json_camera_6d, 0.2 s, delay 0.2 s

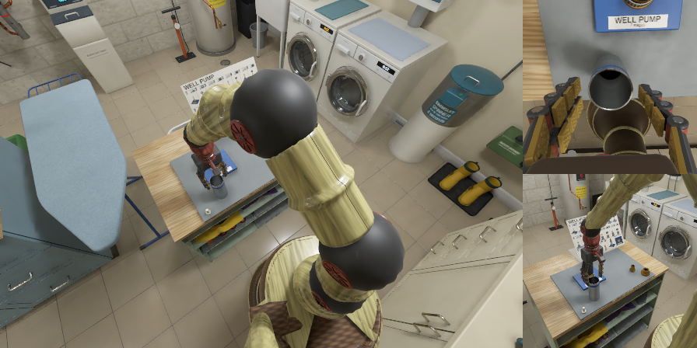R -190 17 870, 0 49 87, 82 -50 29, 73. Camera 1732, 0 -50 -87
{"arm": {"position": [-0.190, 0.017, 0.870], "rotation": [-0.577, -0.713, 0.398, 0.816, -0.502, 0.286], "gripper": 0.073}}

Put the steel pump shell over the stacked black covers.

{"arm": {"position": [-0.190, 0.030, 0.894], "rotation": [-0.577, -0.714, 0.396, 0.816, -0.501, 0.286], "gripper": 0.073}}
